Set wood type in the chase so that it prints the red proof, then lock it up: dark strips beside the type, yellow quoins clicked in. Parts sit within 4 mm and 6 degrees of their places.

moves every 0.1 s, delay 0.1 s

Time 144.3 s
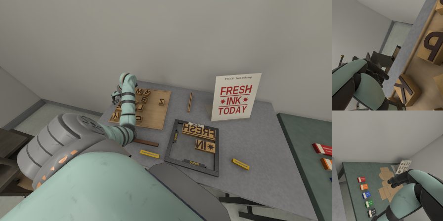C552 R620501266500600500597500525081t513490603i518589604m503590605e604487192 L422632371491594467596500473036t513494604i513427605m506464562e453614308 E535550

L499513499
L499511499
L499507499
L500503499
hold
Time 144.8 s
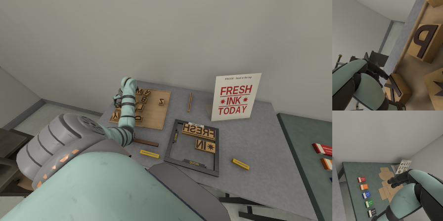C552 R620501266500600500597500525081t513490603i518589604m503590605e604487192 L422639371491594467596500473036t513494604i513427605m506464562e451615306 E535550

hold
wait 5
L501498499t500494500i500506500
hold
L500499499t500494500i500505500
Lt500498500
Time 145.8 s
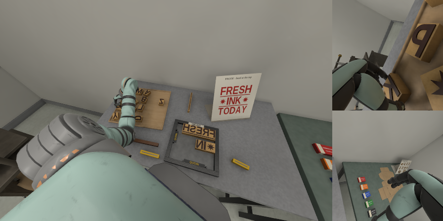C552 R620501266500600500597500525081t513490603i518589604m503590605e604487192 L422640371491594467596500473031t513491604i513431605m506464562e452615306 E535550

Lt500492499i500509499m500500499
Lt501485498i501515498m500500497
L499497499t501483498i501517498
L499493499t501482498i502518498m500500497
L500486499m500500497
L501480499i502518497
L505477496500501500500m500500497
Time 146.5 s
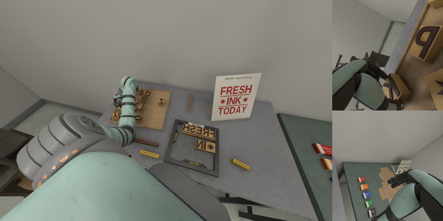C552 R620501266500600500597500525081t513490603i518589604m503590605e604487192 L422638371491594467596500473029t513489605i513432605m506464558e452615307 E535550

L512478492500504500500
L522483487500509500500
L532489481500513500500t501482497m500500498
L539493477500516500500
L543495475500518500500
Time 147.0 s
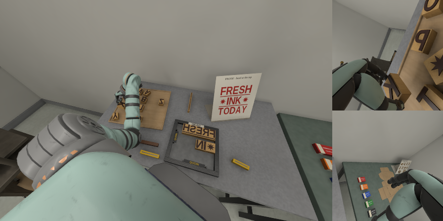C552 R620501266500600500597500525081t513490603i518589604m503590605e604487192 L429628367488594469593500464029t513490605i513433605m506464555e460617302 E535550

L544496474499518500500m500499499
L544496474499517500500e512507470
L544497475500517500500e504506473
L544497475499518499500e499505476
L543497474499518499500e498504479
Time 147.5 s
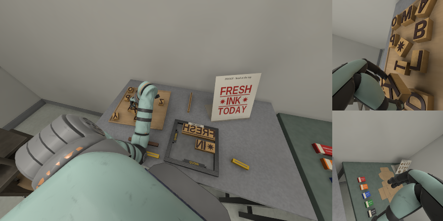C551 R620501266500600500597500525081t513490603i518589604m503590605e604487192 L455626352476594476574501433029t513489605i513433605m506463553e466622286 E535550

L543497474499518500500e499503481
L544499474499518500500e502502483
L544500474499517499500
L544502475499518499500
L543504475499518499500
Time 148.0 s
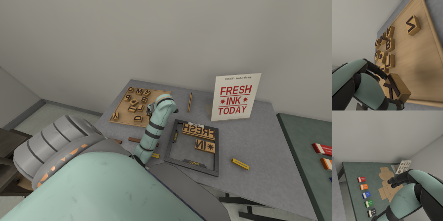C551 R620501266500600500597500525081t513490603i518589604m503590605e604487192 L479625339469594485547501412029t513489605i513433605m506463553e466624275 E535550

L543505474499518499500e499500492
L543506474499518499500e499500496
L542506475499518500500e502500499
L543506474499518499500e504500502
L543505474500518499500e505499505
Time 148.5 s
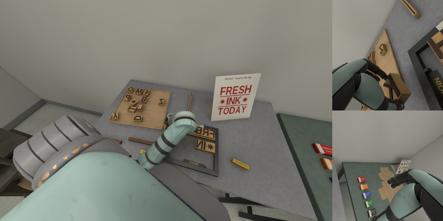C551 R620501266500600500597500525081t513490603i518589604m503590605e604487193 L503628325466594496514501401029t513489605i513433605m506463553e466624271 E535550

L543505474500518499500e507498508
L541505475499517499500e509497511
L538505477499516499500e511497513
L531504481499514499500e510497513
L521503487499509499500e507498511
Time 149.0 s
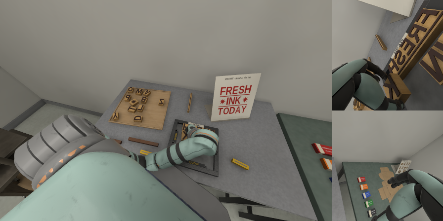C551 R620501266500600500597500525081t513490603i518589604m503590605e604487193 L526631312466594507482501402029t513489605i513433605m506463553e471623276 E535550

L511501492499505500500e504498507
Le501499503
hold
L498499500500500499500
hold
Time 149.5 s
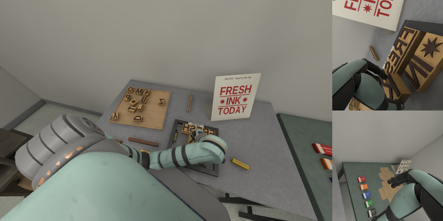C551 R620501266500600500597500525081t513490603i518589604m503590605e604487192 L532632309467594509473500404029t513489605i513433605m506463553e473622279 E535550

L499499500
L499502500
L498508500
L498512500500501501500e494501504
L498514500e494501503
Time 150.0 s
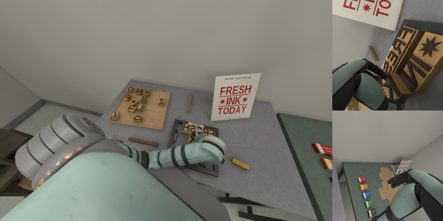C551 R620501266500600500597500525081t513490603i518589604m503590605e604487192 L532634309468594509473500404029t513489605i513433605m506463553e472622280 E535550

L498513500
L499509499
L500504499
L502501499
L503499499
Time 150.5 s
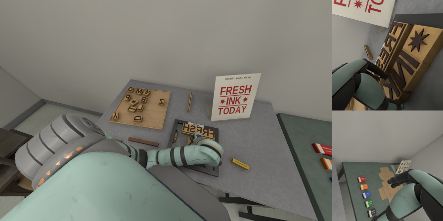C551 R620501266500600500597500525081t513490603i518589604m503590605e604487192 L532640308467594510472500404029t513489605i513433605m506463553e470622282 E535550

hold
hold
L499499500500500499500
hold
hold
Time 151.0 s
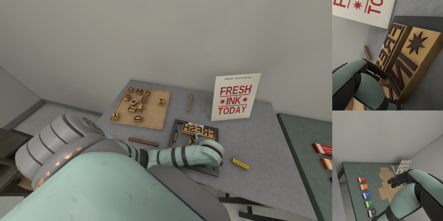C551 R620501266500600500597500525081t513490603i518589604m503590605e604487192 L533640308467594510472500404029t513489605i513433605m506463553e470622282 E535550

hold
hold
L498499500
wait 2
Lt501486498i501513498
Lt500495500i500504500
Lt500501500i500499500
Lt500501500i500499500
Lt500502500i500499500
Lt500502500i500498500
Lt500504500i500496500m500500501
Lt500503500m500501505
L499498500i500498500m500502506
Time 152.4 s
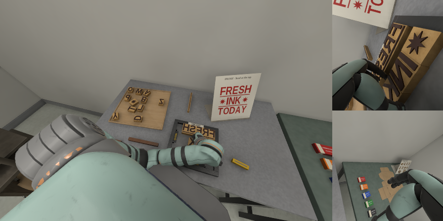C551 R620501266500600500597500525081t513490603i518589604m503590605e604487192 L533640308467594510472500404036t512494605i512428605m506463554e470622282 E535550

L499495500m500501506
L498490500m500500505
L496484501
L493480504t500499500
L484481512
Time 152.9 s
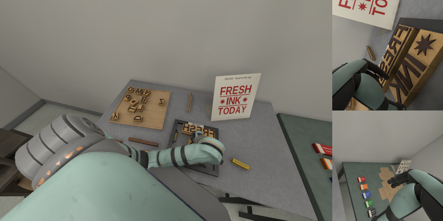C551 R620501266500600500597500525081t513490603i518589604m503590605e604487192 L532635309468594510472500404038t512495605i512427605m506464562e471622280 E535550

L473485520500501500500
L464491528500502499500
L459495533500502499500
L457495534500502499500
L457495533500502499500e458495519
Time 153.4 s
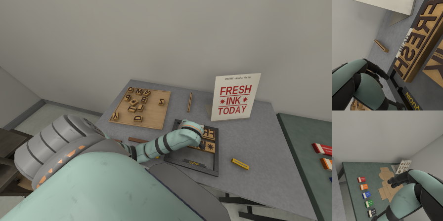C551 R620501266500600500597500525081t513490603i518589604m503590605e604487192 L516630323469595510469500405037t512495605i512427605m506464562e459623286 E535550

L457495533500502499500e455491519
L458495533500502499500e451485523
L458496533500501499500e449478524
L457496534500501499500e447473522
L457495534500502499500e448468517
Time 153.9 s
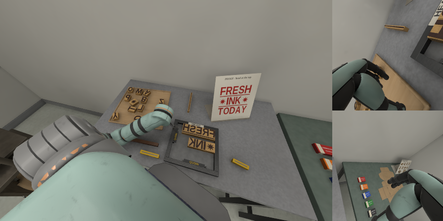C551 R620501266500600500597500525081t513490603i518589604m503590605e604487192 L493628342472595510466500406037t512495605i512427605m506464562e433616298 E535550

L457496533499502498500e450465511
L458497533499504497500
L458499532499507496500
L458502532497510493500
L458504533496512491500
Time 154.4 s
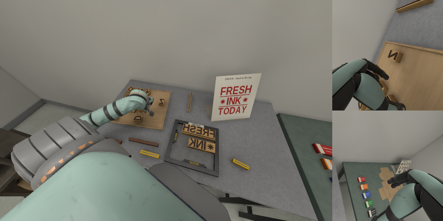C551 R620501266500600500597500525081t513490603i518589604m503590605e604487192 L470628360478597509457499410037t512495605i512427605m506464562e405596303 E535550

L458505533496513491500e474468492
L459505533495514491500e482473497
L461505531495514492500e490478503
L465504529496512493500e498486508
L474502521497509495500
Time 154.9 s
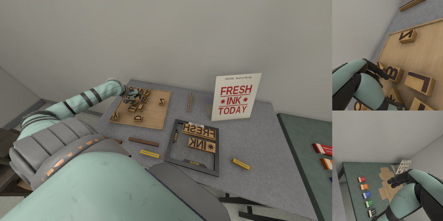C551 R620501266500600500597500525081t513490603i518589604m503590605e605487192 L448631379496600502436499423037t512495605i512427605m506464562e392578301 E535550

L485500512498506497500
L493499504
hold
hold
hold
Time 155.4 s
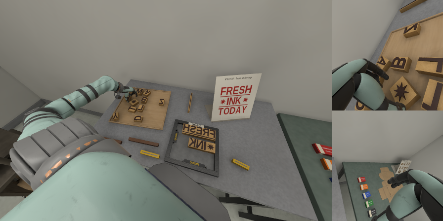C551 R620501266500600500597500525081t513490603i518589604m503590605e605487192 L442632384500600500430500428037t512495605i512427605m506464562e393577303 E535550

hold
hold
L501498498
hold
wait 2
L501504498
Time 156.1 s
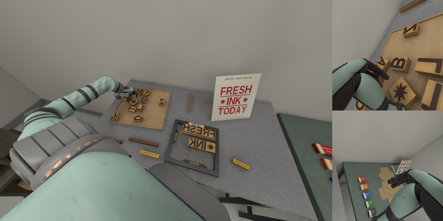C551 R620501266500600500597500525081t513490603i518589604m503590605e605487192 L442632383500600500430500428037t512495605i512427605m506464562e393577303 E535550

L502510498
L502512498
L500512499
L500509499
L500505499
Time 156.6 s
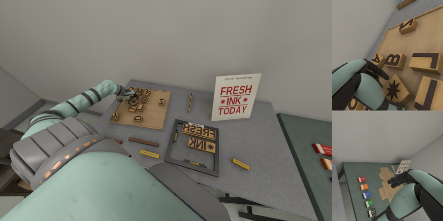C551 R620501266500600500597500525081t513490603i518589604m503590605e605487192 L442638383500600500430500428037t512495605i512427605m506464562e395580303 E535550

L500501499
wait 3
Lt500498500i500502500
Lt500496500i500505500
hold
Lt500496500i500505500
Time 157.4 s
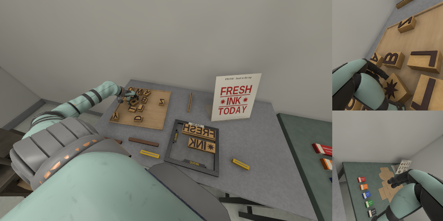C551 R620501266500600500597500525081t513490603i518589604m503590605e605487192 L442640383500600500430500428034t512493605i512429605m506464562e395582303 E535550

Li500505500
Lt501496500i501505500
Lt501489499i501511499m500500498
Lt501483498i502516498m500500497
Lt501484498
L500494499t501482497i502518497m500500497
L500490499m500500497
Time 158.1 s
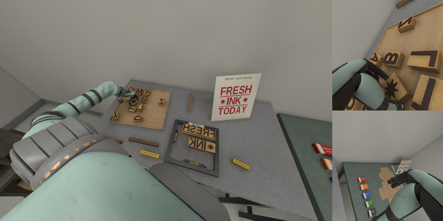C551 R620501266500600500597500525081t513490603i518589604m503590605e605487192 L442640383500600500430500428029t513490605i513433606m506464559e395582303 E535550

L501482498i501518497
L502476497500501500500m500500497
L504477495500504500500
L508480492500507499500
L513486488500512499500m500499498
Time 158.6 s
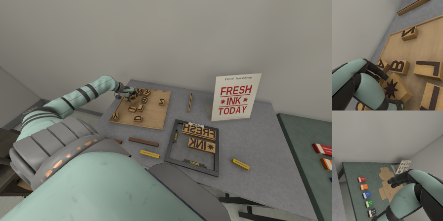C551 R620501266500600500597500525081t513490603i518589604m503590605e605487192 L443631382500600500429500430029t513490604i513433606m506464555e393576303 E535550

L516492484500516500500
L519495482500518500500
L520497481500519500500
L520497481500519500500
L519496482500518500500
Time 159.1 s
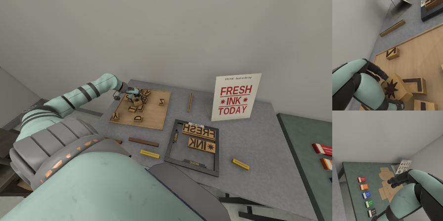C551 R620501266500600500597500525081t513490603i518589604m503590605e605487192 L452627374500600500411500454029t513490604i513433605m506463553e393575304 E535550

L519496482500518500500
L519496482499519500500
L520496481499519500500
L520496482500518499500
L519497482500518499500
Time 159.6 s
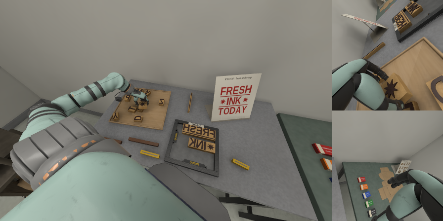C551 R620501266500600500597500525081t513490603i518589604m503590605e605487192 L464626364500600500400500491029t513490604i513433605m506463553e395576308 E535550

L519496481500519500500
L519496481500519500500
L519496482500518500500
L520496482500518500500
L520496481499518500500e513507511
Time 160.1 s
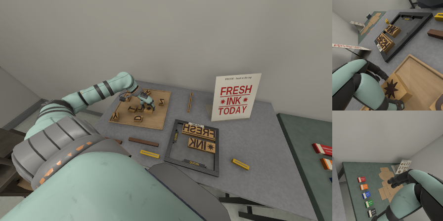C551 R620501266500600500597500525081t513490603i518589604m503590605e604487192 L475625354500600501404500527029t513490604i513433605m506463553e400577313 E535550

L519497481499518500500
L519498482500519500500
L519499482500519499500
L519500482500518499500
L519501481500518500500
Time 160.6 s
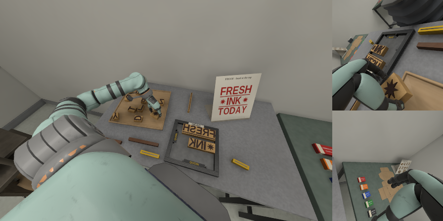C551 R620501266500600500597500525081t513490603i518589604m503590605e604487192 L485625344500600500419500559029t513490604i513433605m506463553e408580319 E535550

L520502481500519500500
L520502482500519500500
L519501482500518500500
L519501481500518500500
L519502481499518500500
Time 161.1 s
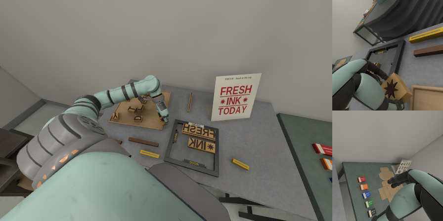C551 R620501266500600500597500525081t513490603i518589604m503590605e604487192 L496627335500600500445500583029t513490604i513433605m506463553e419584326 E535550

L519502482499518500500
L519502482500518500500
L519501482500518499500
L519501482500518499500e529508506
L519502482500519500500e531508505
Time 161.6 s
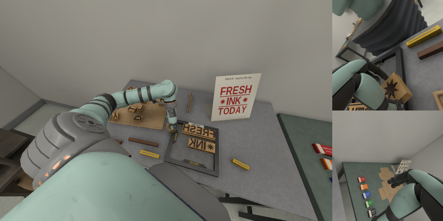C551 R620501266500600500597500525081t513490603i518589604m503590605e604487192 L507629325500600500477500597029t513490604i513433605m506463553e433587331 E535550

L519502481500519500500
L519502482500518500500
L518502482500518500500
L517501483500517500500
L516501484500515499500
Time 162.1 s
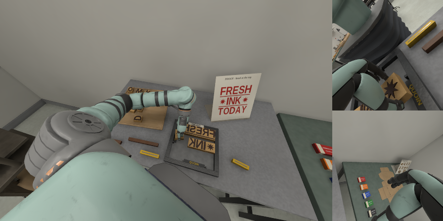C552 R620501266500600500597500525081t513490603i518589604m503590605e604487192 L517631315499600499513501599029t513490604i513433605m506463553e450590334 E535550

L511500488500511499500
L506499493500507500500
L502499497
hold
L499499499
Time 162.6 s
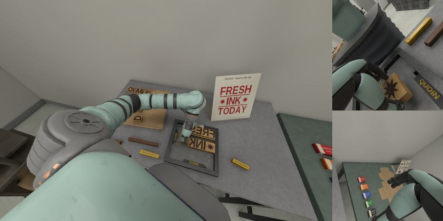C551 R620501266500600500597500525081t513490603i518589604m503590605e604487192 L522631311500600499528501596029t513490604i513433605m506463553e460589334 E535550

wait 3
L499499500
L498499500
L498499500
hold
hold
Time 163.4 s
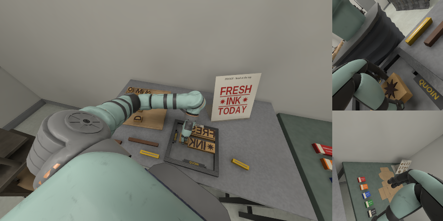C551 R620501266500600500597500525081t513490603i518589604m503590605e604487192 L522632311500600499527501596029t513490604i513433605m506463553e459590334 E535550

L500505499501501499500
L500511499
L499514499501501500500
L499514499
L499511499
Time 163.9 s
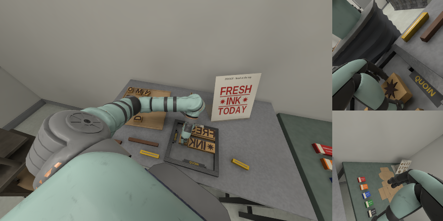C551 R620501266500600500597500525081t513490603i518589604m503590605e604487192 L522637311500600501529499596029t513490604i513433605m506463553e460592332 E535550

L499506499
L501502498e502506496
L503500498
hold
hold
